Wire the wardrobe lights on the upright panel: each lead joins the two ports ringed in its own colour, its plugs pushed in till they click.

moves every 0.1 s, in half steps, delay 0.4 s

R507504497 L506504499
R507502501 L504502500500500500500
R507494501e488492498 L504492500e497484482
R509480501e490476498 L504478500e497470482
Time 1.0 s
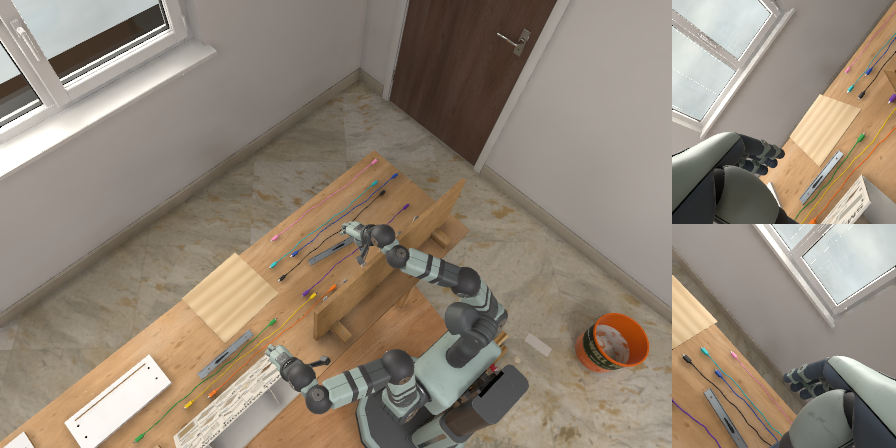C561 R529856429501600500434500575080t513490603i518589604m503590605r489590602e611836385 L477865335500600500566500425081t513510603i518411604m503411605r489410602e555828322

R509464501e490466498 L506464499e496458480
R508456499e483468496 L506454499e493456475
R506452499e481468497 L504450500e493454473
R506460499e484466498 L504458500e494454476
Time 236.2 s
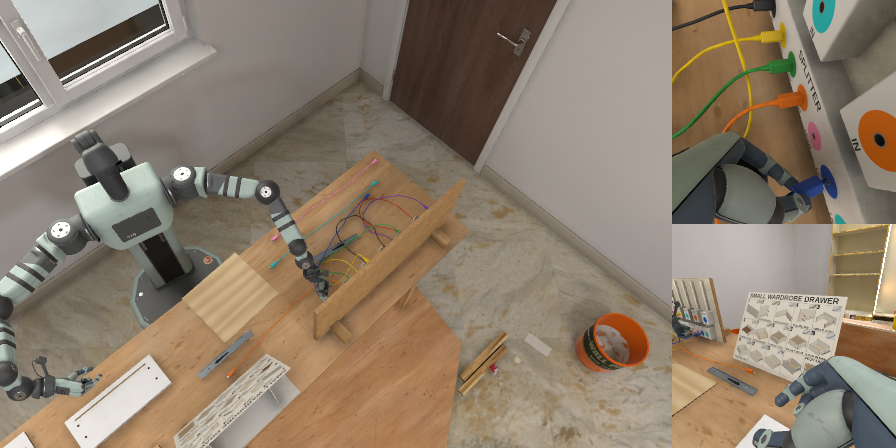C561 R323911336544562565583500444015t512520605i512559605m505537562r492534555e253875377 L511956419517555418457430444002t514472605i513452606m505462554r492464547e455876489

Lt504479491i503523489
Lt503477490i501525487
Lt503477490i504525488
L502496495
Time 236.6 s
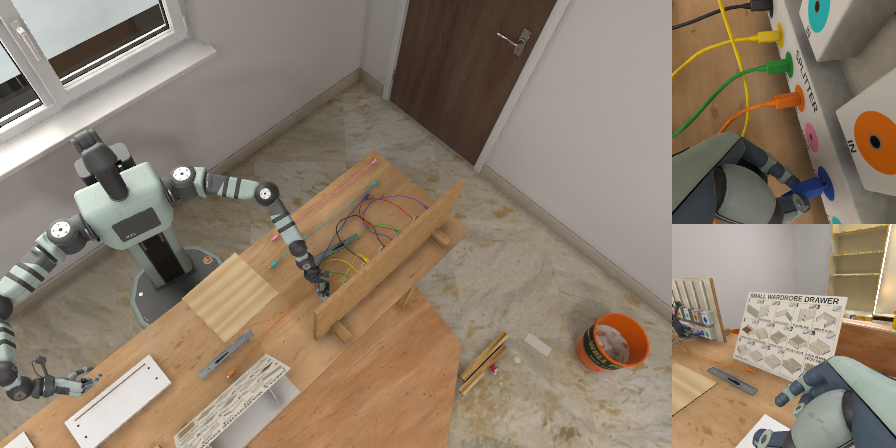C561 R323911336544562565583500444015t512520605i512559605m505537562r492534555e253875377 L512956419517556419457430443001t513470604i517452606m505462553r492464547e455877487

Lt505473488i506528485
L503496492t506470485i507532482
L506496489t506469484i507532481
L506494484
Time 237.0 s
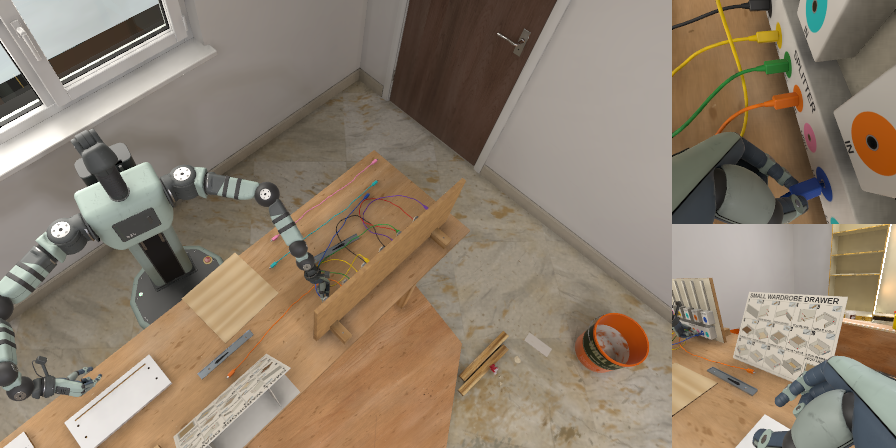C561 R323911336544562565583500444015t512520605i512559605m505537562r492534555e253875377 L512956418517556419457430443001t511471604i513452606m505462553r492464547e455877487

L507492480
L507492475
L506492473
L505492476
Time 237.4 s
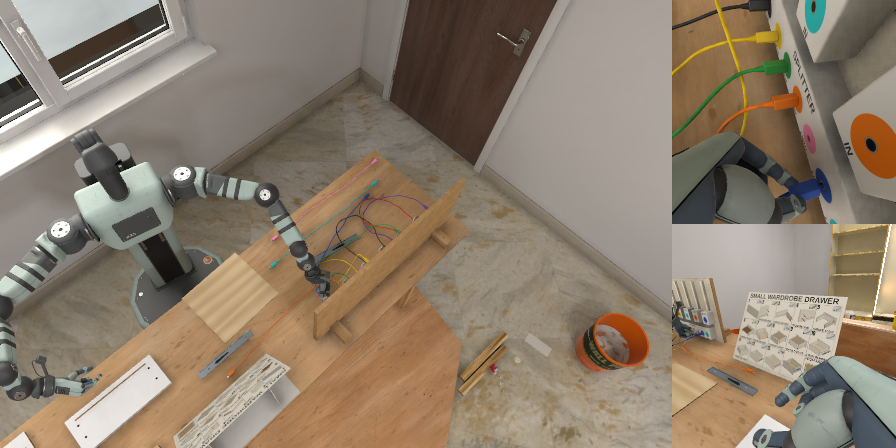C561 R323911336544562565583500444015t512520605i512559605m505537562r492534555e253875377 L513956418517556419457430443000t509469604i513452606m505462553r492464547e454877486

hold
hold
hold
L501496491t506478490i505527487
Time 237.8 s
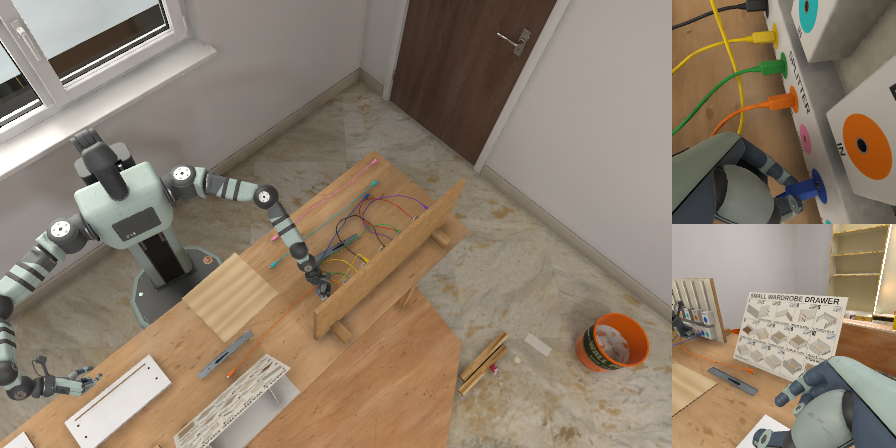C561 R323911336544562565583500444015t512520605i512559605m505537562r492534555e253875377 L514956417517556419457430442000t508468603i513450606m505462553r492464547e454877484

L501498497t502492498i502510497
L500500500t500501500i500499500
L500498504
L498490510i499499500
L495480519499502498500t500500499
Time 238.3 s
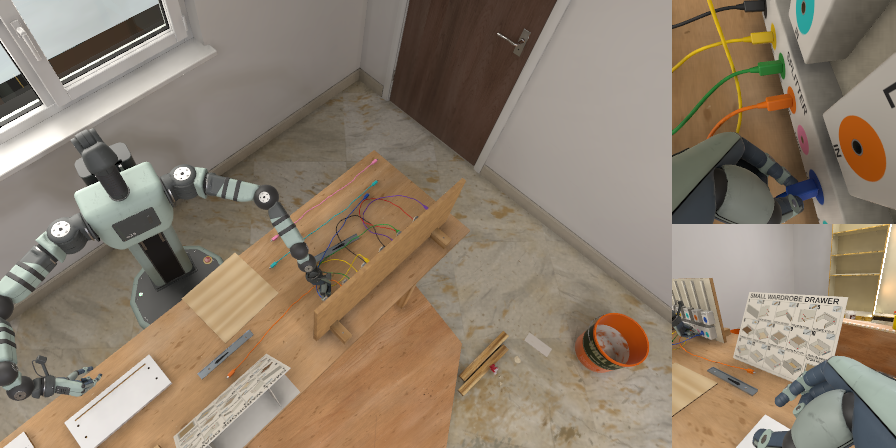C561 R323911336544562565583500444015t512520605i512559605m505537562r492534555e253875377 L514956417517556419457430443000t508469603i513450606m505462553r492464547e454877484

L488466538499510494500t500502499i499498499
L479456553500518489500t502507500i500495498m500501502r500501502
L467458564499532483500t503510501i500492498m500500504r500501504
L457468566499544477500t504508502i500494500m500501507r500502505
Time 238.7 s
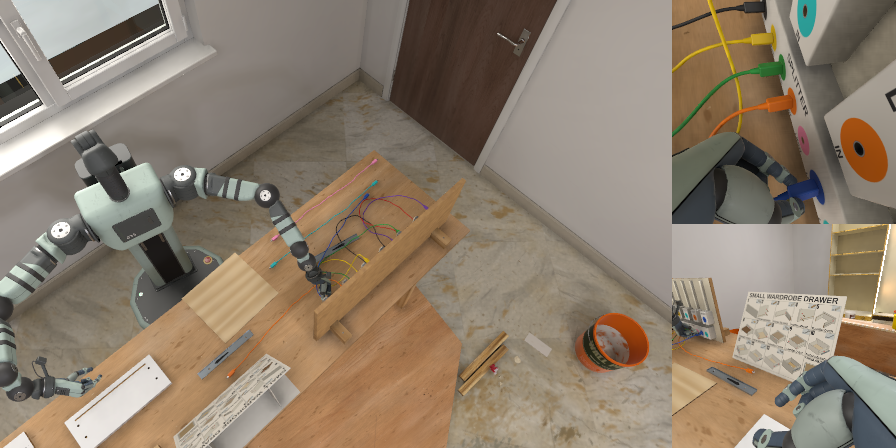C561 R323911336544562565583500444015t512520605i512559605m505537562r492534555e252875377 L513955418516555418456430444003t508470603i513447607m505462553r492464547e455876488

L453478564497550473500i500497500r500501505
L451484558497552473500m500500505r500501504
L448488557497552473500i500501500m500500502r500500503
L447492555497552473500m500500502
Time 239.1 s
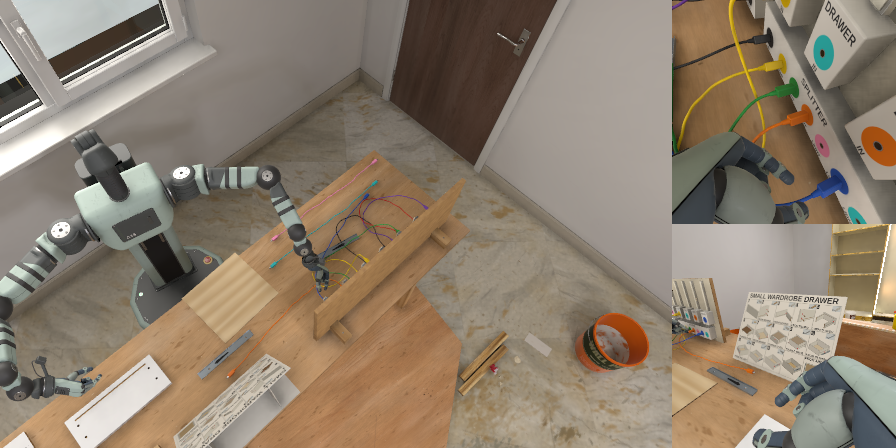C561 R323911336544562565583500444015t512520605i512559605m505537562r492534555e252875378 L507947430505554416437436455014t511478604i513441605m505463556r492466551e454872509

L447498555500550474500m500500502
L449500553499550472500
L449502548497552473500
L449508548499552472500e463510546
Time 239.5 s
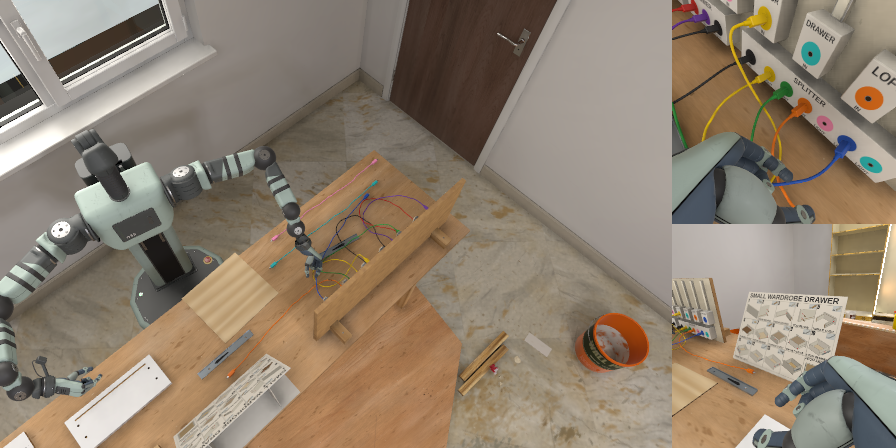C561 R323911336544562565583500444015t512520605i512559605m505537562r492534555e253875377 L494944444482554418413452487015t512480605i513441605m506464561r492466555e447878531

L450510545499552472500e468500538
L450514545499550472500
L451518543498550475500
L452522540498550475500
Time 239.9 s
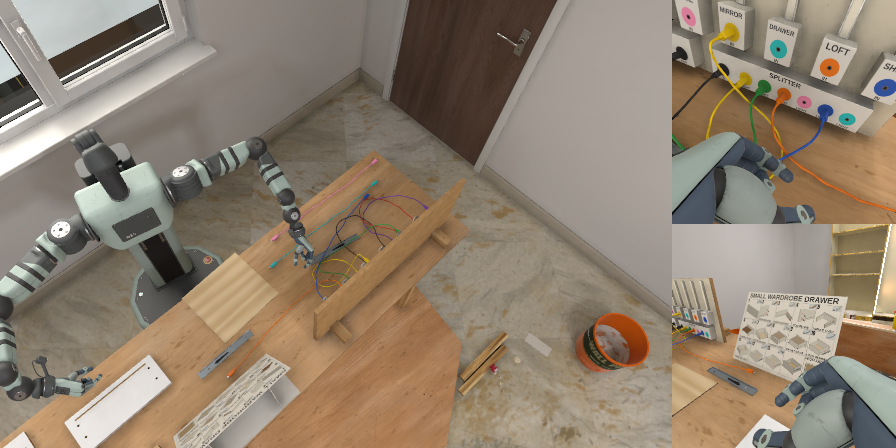C561 R323911336544562565583500444015t512520605i512559605m505537562r492534555e253875377 L484945453467558426407468517015t512480605i513441605m506463562r492466555e438883544

L454528539499552472500
L459532537499550472500
L471534528499542478500
L479530518499532483500
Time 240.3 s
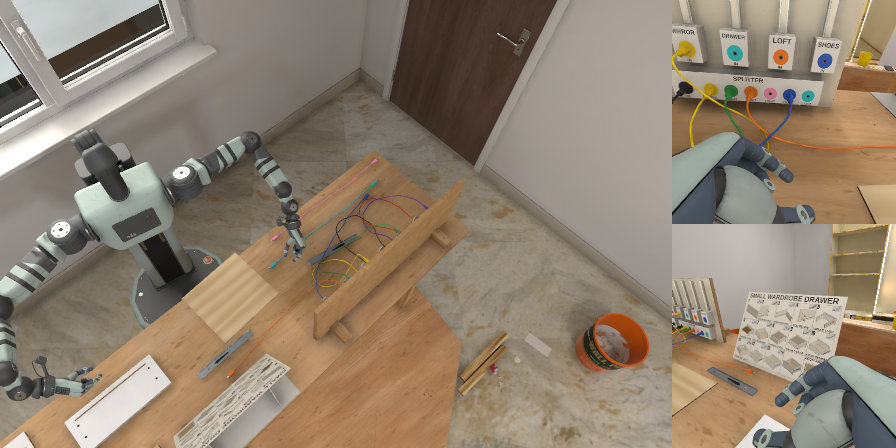C561 R323911336544562565583500444015t512520605i512559605m505537562r492534555e253875377 L474949462454566440414486550015t512480605i513441605m506463562r492466555e433882550

L489518509498518490500
hold
hold
hold
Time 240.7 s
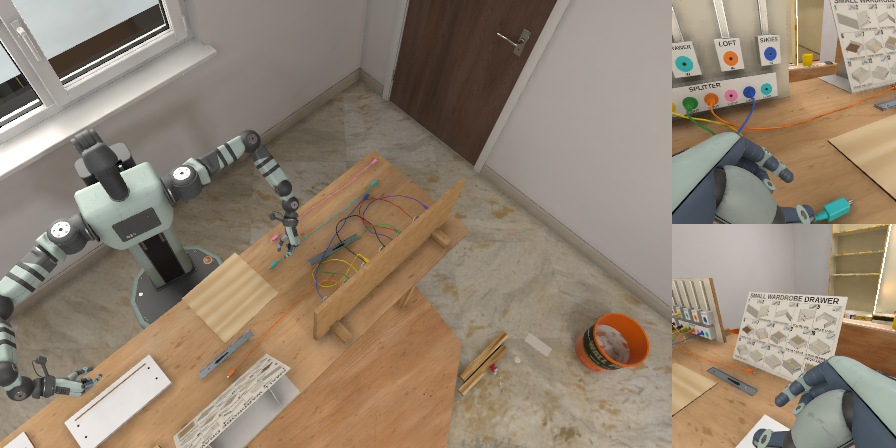C561 R323911336544562565583500444015t512520605i512559605m505537562r492534555e253875377 L467957468450574456434500575015t512480605i513441605m506463562r492466555e434881549

L485510489t501498500i500502500
L473522477500498500500t501493499i501506499m500500499
L469530474500496500500t501498500i500502500m499500500
L473534479500494500500
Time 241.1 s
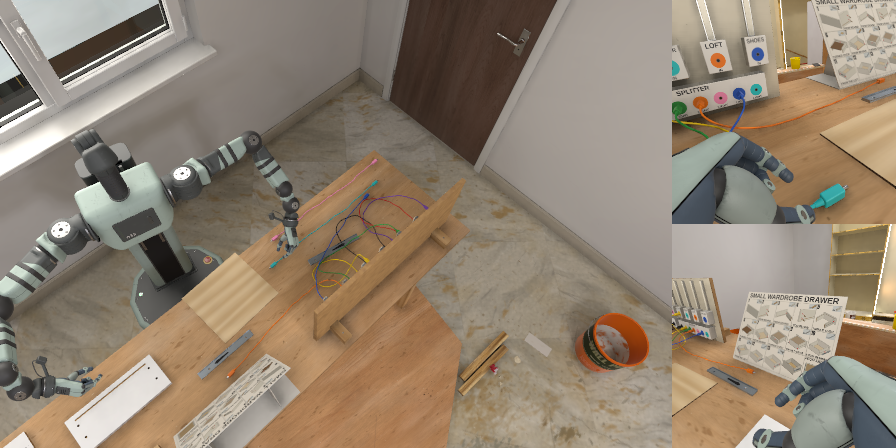C561 R323911336544562565583500444015t512520605i512559605m505537562r492534555e253875377 L467957469450574456434501575015t512480605i513441605m506463562r492466555e434881549

L481532486t500502500m500500501
L488524492500496500500t500499500i500501500
L493518499t500495500i500505500
L496512500
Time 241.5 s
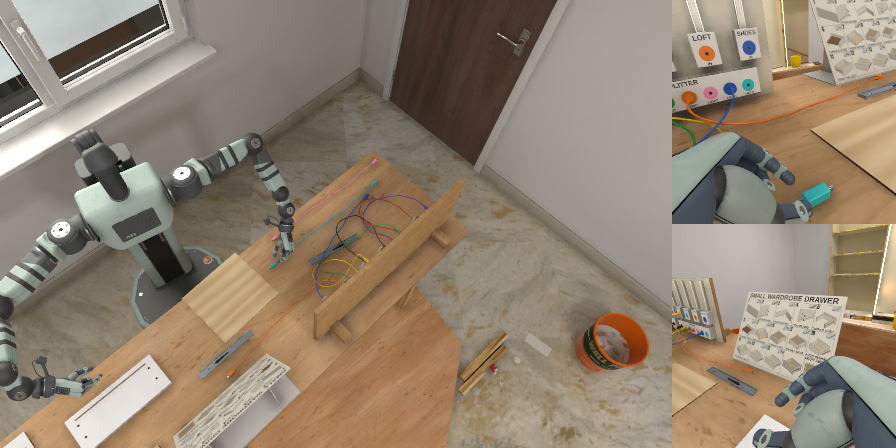C561 R323911336544562565583500444015t512520605i512559605m505537562r492534555e253875377 L461963464451574455433500574010t513477604i513444605m505464562r492466555e437882546

L498506501t500495500i500505500
Lt498495500i500506500
Lt498495500i500506500
Lt499495500i501507500
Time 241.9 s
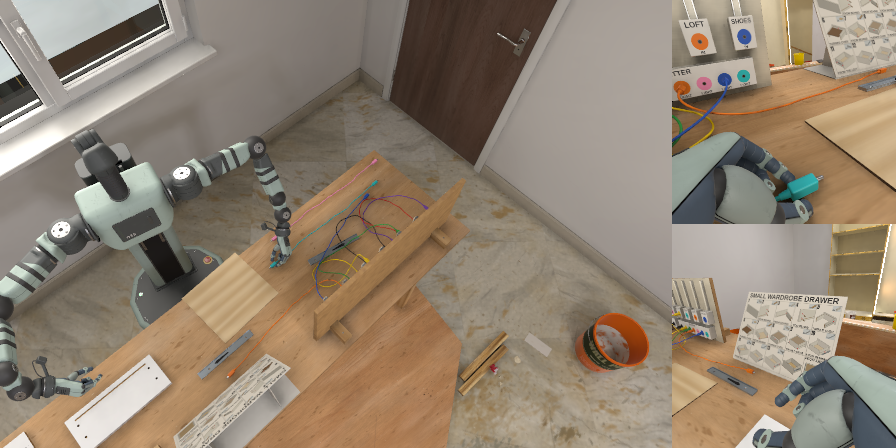C561 R323911336544562565583500444015t512520605i512559605m505537562r492534555e253875377 L460967462452574454431501573007t514475605i513447606m505464563r492466555e439883543

L495504504t499495498i501506498
L497492503t500489496i502511496m500500498r500500498
L498476501502496504500t500483493i503517492m500500497
L506454493501484508500t501484494i503515494r500500497
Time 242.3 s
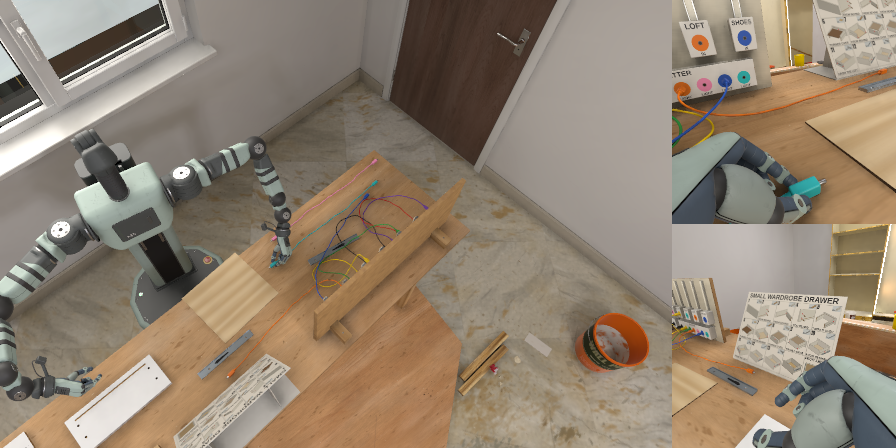C561 R323911336544562565583500444015t512520605i512559605m505537562r492534555e253875377 L460967462452574453431501573003t514472605i513450607m505463563r492466555e439883543

L510442487503470516500t500490497i501510497m500500497
L515444480503460523500t501493498i500508497m500500497r500500498
L521452473502454525500r500500498
L527464467502452525500t502493498m500500497r500500498
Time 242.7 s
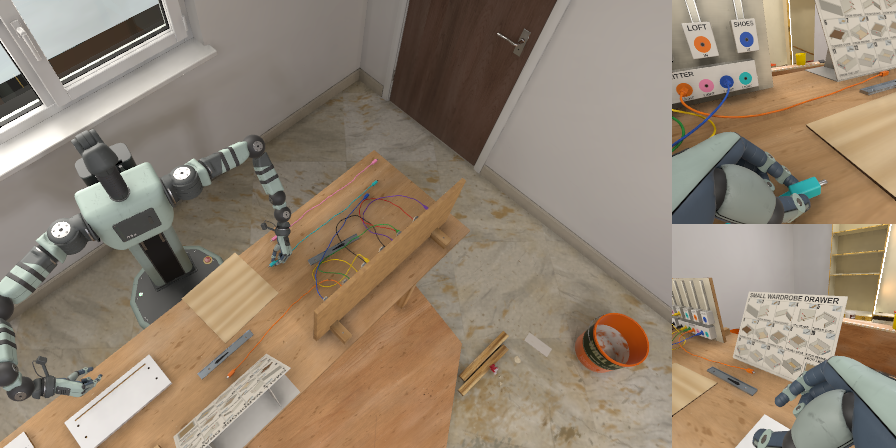C561 R323911336544562565583500444015t512520605i512559605m505537562r492534555e253875377 L460963462452573452428498569001t513470604i515451606m505463560r492466553e436883547

L530472463504452524500r500500498
L531480461504452524500
L531486461503452527500m500500498r500499498
L533490460503452527500
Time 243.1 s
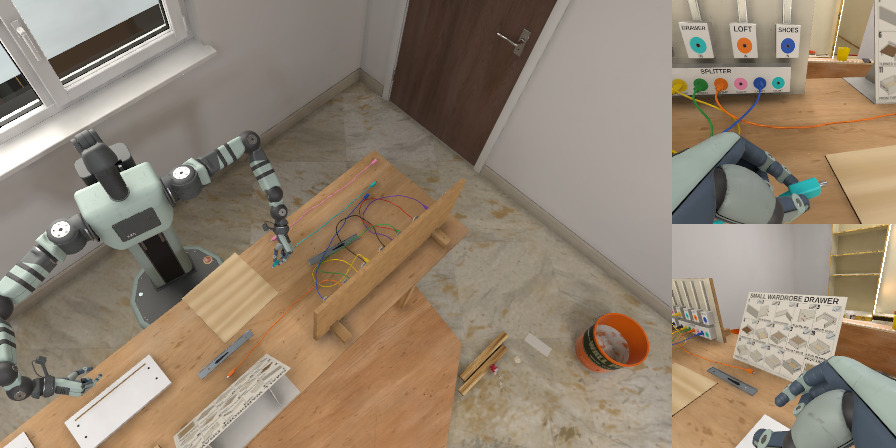C561 R323911336544562565583500444015t512520605i512559605m505537562r492534555e253875377 L465953456457566438411483543001t513471605i514450606m505463557r492466551e433883550

L536494456502452525500
L537498454502452525500
L537502454505452526500t502492497m500499499r500499499
L538502451505450526500
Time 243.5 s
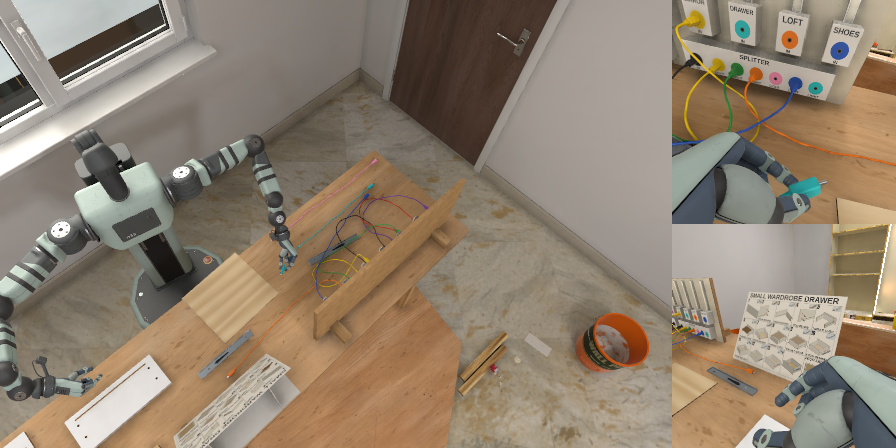C561 R323911336544562565583500444015t512520605i512559605m505537562r492534555e253875377 L472949447469560427407465511002t513471605i514450606m506463555r492465549e439882543

L540504450502450525500t502491497
L543508447502450525500t501492498
L546510445503452527500
L548514440503452527500t502491497
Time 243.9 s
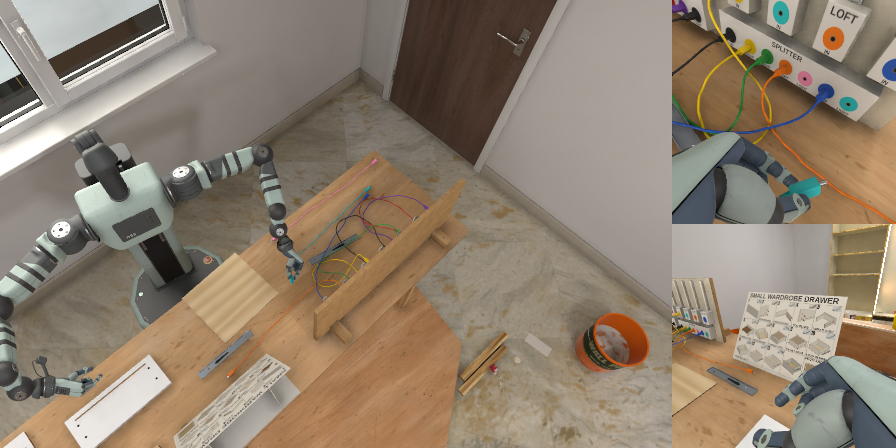C561 R323911336544562565583500444015t512520605i512559605m505537562r492534555e253875377 L481950436485558420417448479002t514471604i514450606m506462554r492464548e449877528

L548516440504452524500
L544514444502462521500t502489496i501511496
L537512454502472514500t501488496i501513495m500500499
L528510468t501490497i501511496
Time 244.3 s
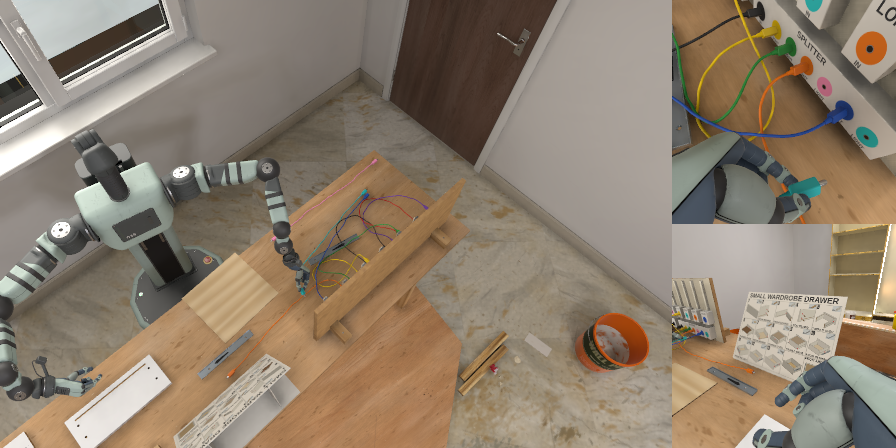C561 R323911336544562565583500444015t512520605i512559605m505537562r492534555e253875377 L491952424502557418440435453002t514471604i514450606m506462554r492464547e455872505

L517504480t500492498i501509497r500499499
L509502492500500500500t500493498i501508498
hold
Lr500500501
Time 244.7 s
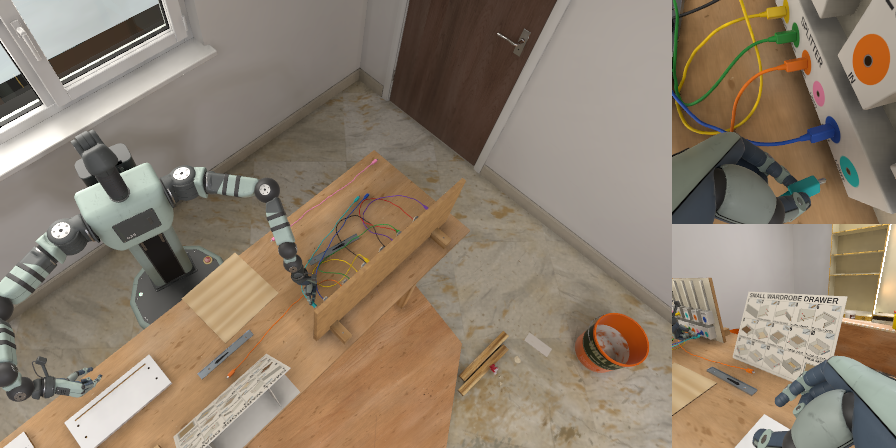C561 R323911336544562565583500444015t512520605i512559605m505537562r492534555e252875378 L500955414513559421459430441002t515470604i513451605m506462553r492464547e454872486

L499498503t501492498m500500501
L501498502499498498500
L504500500497496497500
L506502498494496496500
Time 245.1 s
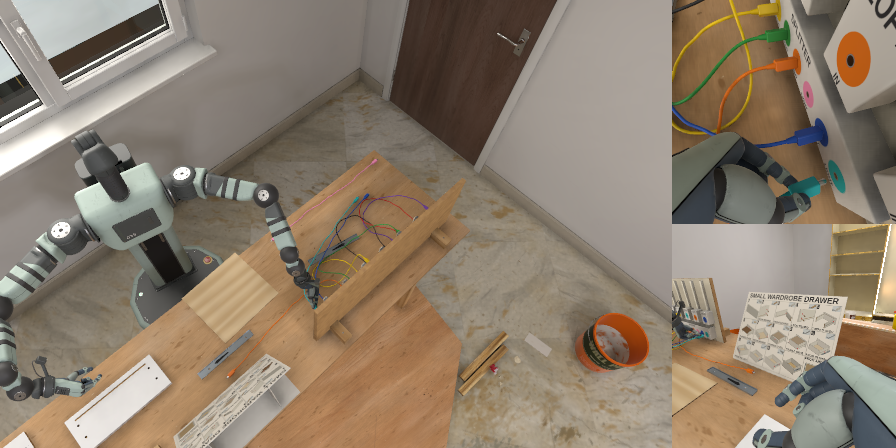C561 R323911336544562565583500444015t512520605i512559605m505537562r492534555e252875378 L501955412513559421459430441002t514471604i513450606m506462553r492463547e454873484

L507502495496496495500
L507500495
L505498496
L503498497
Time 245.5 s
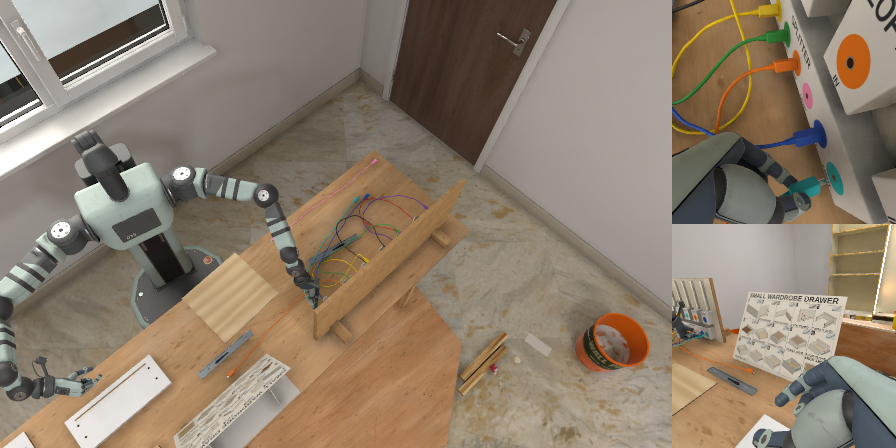C561 R323911336544562565583500444015t512520605i512559605m505537562r492534555e252875378 L502956412515558420459430442002t515471605i513450606m506462554r492463548e454873484

hold
hold
hold
L501500502500502500500t501491497i502511496
